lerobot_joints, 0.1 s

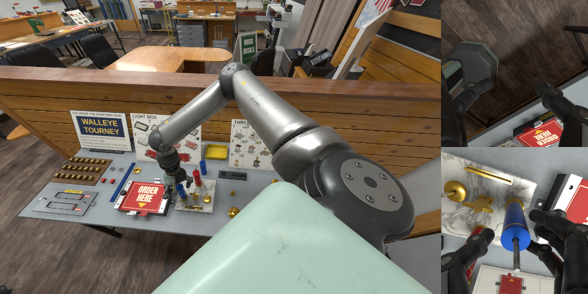R joints 96 22 -122 103 -59 -1 103, 477 -101 138, -1 2 -100, 40 92 2, 53, tips 0 -36 145, 23 27 146, 0 35 147, -23 21 146. L joints 116 75 -128 115 -76 1 -49, 421 423 223, 0 0 -100, 100 4 0, 56, tips 0 37 145, 23 -95 136, 0 -36 147, -23 -95 136. Torso joints 907. Base. Camera 116 -48 781, 51 -42 -75, -63 -77 0
{"right_j1.pos": 96.0, "right_j2.pos": 22.4, "right_j3.pos": -121.7, "right_j4.pos": 103.4, "right_j5.pos": -58.8, "right_j6.pos": -0.6, "right_j7.pos": 102.6, "right_grip.pos": 42, "right_thumb_x.pos": 0.0, "right_thumb_y.pos": -35.8, "right_thumb_z.pos": 144.6, "right_index_x.pos": 23.0, "right_index_y.pos": 26.8, "right_index_z.pos": 145.8, "right_middle_x.pos": 0.0, "right_middle_y.pos": 35.4, "right_middle_z.pos": 146.6, "right_ring_x.pos": -23.0, "right_ring_y.pos": 20.5, "right_ring_z.pos": 145.5, "left_j1.pos": 115.7, "left_j2.pos": 74.7, "left_j3.pos": -127.6, "left_j4.pos": 115.0, "left_j5.pos": -75.5, "left_j6.pos": 0.6, "left_j7.pos": -49.5, "left_grip.pos": 44, "left_thumb_x.pos": 0.0, "left_thumb_y.pos": 37.3, "left_thumb_z.pos": 144.6, "left_index_x.pos": 23.0, "left_index_y.pos": -94.6, "left_index_z.pos": 135.9, "left_middle_x.pos": 0.0, "left_middle_y.pos": -36.0, "left_middle_z.pos": 146.7, "left_ring_x.pos": -23.0, "left_ring_y.pos": -94.6, "left_ring_z.pos": 135.9, "t1.pos": 907.3, "forward.pos": 0.0, "left.pos": 0.0, "turn_left.pos": 0.0}

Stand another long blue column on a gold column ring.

{"right_j1.pos": 96.1, "right_j2.pos": 22.3, "right_j3.pos": -121.7, "right_j4.pos": 103.4, "right_j5.pos": -58.8, "right_j6.pos": -0.5, "right_j7.pos": 102.6, "right_grip.pos": 57, "right_thumb_x.pos": 0.0, "right_thumb_y.pos": -45.8, "right_thumb_z.pos": 144.6, "right_index_x.pos": 23.0, "right_index_y.pos": 38.9, "right_index_z.pos": 146.3, "right_middle_x.pos": 0.0, "right_middle_y.pos": 43.5, "right_middle_z.pos": 146.6, "right_ring_x.pos": -23.0, "right_ring_y.pos": 39.0, "right_ring_z.pos": 146.6, "left_j1.pos": 115.7, "left_j2.pos": 74.7, "left_j3.pos": -127.6, "left_j4.pos": 115.0, "left_j5.pos": -75.5, "left_j6.pos": 0.6, "left_j7.pos": -49.5, "left_grip.pos": 44, "left_thumb_x.pos": 0.0, "left_thumb_y.pos": 37.1, "left_thumb_z.pos": 144.7, "left_index_x.pos": 23.0, "left_index_y.pos": -98.5, "left_index_z.pos": 132.2, "left_middle_x.pos": 0.0, "left_middle_y.pos": -35.4, "left_middle_z.pos": 146.6, "left_ring_x.pos": -23.0, "left_ring_y.pos": -98.5, "left_ring_z.pos": 132.1, "t1.pos": 907.3, "forward.pos": 0.1, "left.pos": 0.0, "turn_left.pos": 0.0}
